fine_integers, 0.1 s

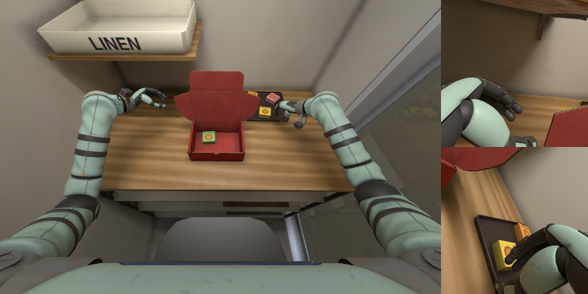R 584 -257 899, 17 4 -98, 82 54 17, 20, tips 13 23 105, 18 55 106, 4 55 105. L 570 217 1000, 21 -79 -57, -97 -25 0, 32, tips 13 -17 104, 18 -61 105, 3 -61 105. Base. Head 0 52. Camera 115 0 1389, 54 0 -84, 0 -100 0
58422,-25683,89926,14324,26433,1802,1951,1285,2327,10466,1760,5535,10564,361,5541,10522,57023,21728,99977,18787,-14510,9801,3196,1268,-1692,10440,1787,-6146,10540,325,-6150,10528,0,0,0,4,9076

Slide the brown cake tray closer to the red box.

63124,-26896,88151,16366,25400,2056,1112,1281,2656,10466,1760,4935,10564,361,5041,10522,57024,21738,99977,18779,-14508,9803,3207,1280,-1623,10434,1791,-6138,10542,321,-6187,10533,8,-5,0,8,9075
